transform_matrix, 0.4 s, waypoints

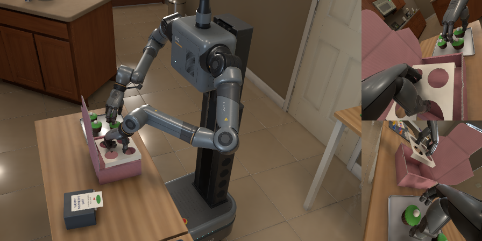R 398 -187 82, 10 -7 -99, 76 65 3, 68, tips 17 4 124, 27 89 125, 6 89 124, -13 40 67. L 493 90 128, -1 2 -100, -63 78 2, 39, tips 17 -17 123, 26 -77 125, 6 -70 124, -14 -42 56. Base. Camera 850 1164 1129, -42 -68 -60, -87 49 5
right matrix: -0.647 0.756 0.100 0.398 0.753 0.654 -0.070 -0.187 -0.118 0.030 -0.993 0.082; gripper: 0.068; thumb: 0.017 0.004 0.124; index: 0.027 0.089 0.125; middle: 0.006 0.089 0.124; ring: -0.013 0.040 0.067
left matrix: -0.780 -0.626 -0.008 0.493 -0.626 0.780 0.025 0.090 -0.009 0.024 -1.000 0.128; gripper: 0.039; thumb: 0.017 -0.017 0.123; index: 0.026 -0.077 0.125; middle: 0.006 -0.070 0.124; ring: -0.014 -0.042 0.056
base: 0.000 0.000 0.000

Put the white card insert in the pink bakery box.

right matrix: -0.647 0.756 0.100 0.398 0.753 0.654 -0.069 -0.186 -0.118 0.030 -0.993 0.082; gripper: 0.069; middle: 0.006 0.090 0.124
left matrix: -0.781 -0.625 -0.005 0.502 -0.625 0.780 0.021 0.038 -0.009 0.020 -1.000 0.119; gripper: 0.024; thumb: 0.017 -0.024 0.122; index: 0.026 -0.073 0.124; middle: 0.006 -0.067 0.123; ring: -0.013 -0.042 0.056
